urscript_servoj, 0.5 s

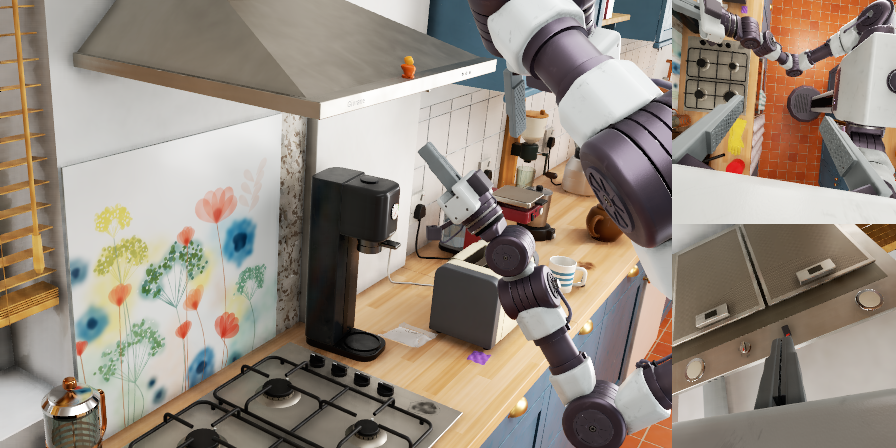R joints 38 -11 -1 110 -7 -17 -3, 663 -113 1579, 73 12 67, -16 99 0, 0. L joints 159 28 -130 72 69 106 8, 366 116 1688, 1 -44 -90, -99 14 -7, 104. Torso joints 945. Camera 100 977 1899, 51 -78 -36, -82 -57 5
servoj([0.6697, -0.1919, -0.0155, 1.9171, -0.1206, -0.2949, -0.0472]) # right
rq_move(255) # right
servoj([2.7808, 0.4971, -2.2628, 1.2639, 1.2071, 1.8549, 0.1460]) # left
rq_move(0) # left
set_torso([0.945])

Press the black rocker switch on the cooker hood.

servoj([0.7661, -0.1898, -0.0073, 1.8103, -0.1097, -0.2826, -0.0489]) # right
rq_move(254) # right
servoj([2.7782, 0.4965, -2.2627, 1.2615, 1.2064, 1.8557, 0.1442]) # left
